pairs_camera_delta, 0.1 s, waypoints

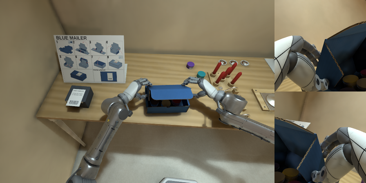R 272 -11 783, -67 13 73, -34 -93 -15, 42, tips 14 22 134, 25 82 136, 6 80 135, -12 76 132. L 58 -4 787, 68 9 73, -29 95 15, 42, tips 14 -23 134, 25 -83 136, 6 -81 136, -11 -82 132. Base. Camera 743, -1 -59 -81

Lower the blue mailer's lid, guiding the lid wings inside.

R: position x=+6 y=-42 z=-84 rotation rx=-5.0 ry=+11.2 rz=+1.9 grip=+22 thumb thumb_x=-2 thumb_y=-12 thumb_z=+0 index index_x=+0 index_y=+9 index_z=+0 middle middle_x=+0 middle_y=+11 middle_z=+0 ring ring_x=+0 ring_y=+15 ring_z=+0 | L: position x=+0 y=+1 z=+2 rotation rx=-0.1 ry=-0.1 rz=+0.0 grip=+4 thumb thumb_x=-1 thumb_y=+6 thumb_z=+1 index index_x=-1 index_y=+4 index_z=-1 middle middle_x=+0 middle_y=+1 middle_z=-1 ring ring_x=+0 ring_y=-1 ring_z=+0 | base forward=+0 left=+0 turn_left=-0.1
